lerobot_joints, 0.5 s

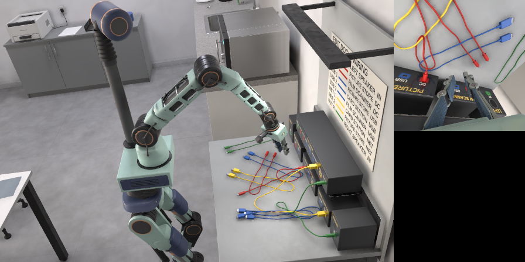R joints 8 44 20 103 -5 16 -30, 604 133 86, 29 24 -92, -63 78 0, 26. Torso joints 396. Base. Camera 313 -1231 1160, -6 83 -55, 99 -2 -13
{"j1.pos": 7.9, "j2.pos": 44.4, "j3.pos": 20.2, "j4.pos": 102.7, "j5.pos": -5.2, "j6.pos": 16.0, "j7.pos": -29.7, "grip.pos": 19, "t1.pos": 396.2, "forward.pos": 0.0, "left.pos": 0.0, "turn_left.pos": 0.0}

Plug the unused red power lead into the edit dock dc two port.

{"j1.pos": 12.9, "j2.pos": 47.6, "j3.pos": 30.7, "j4.pos": 101.4, "j5.pos": -11.1, "j6.pos": 22.3, "j7.pos": -44.6, "grip.pos": 19, "t1.pos": 396.2, "forward.pos": 0.1, "left.pos": 0.0, "turn_left.pos": 0.0}
